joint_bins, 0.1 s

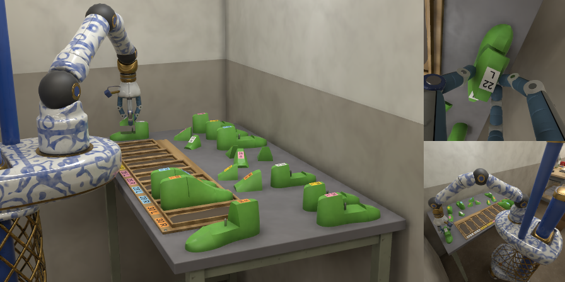R joints -46 53 10 71 -7 53 -15, 429 469 924, 2 7 -100, 33 94 7, 28, tips 0 -38 147, 10 10 147, -9 10 147. Torso joints 589. Base. Camera -328 -1631 1456, 45 85 -27, 88 -47 -2

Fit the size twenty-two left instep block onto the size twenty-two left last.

128 128 128 129 128 127 128 24 128 128 128 128 128 128 128 128 128 128 128 128 128
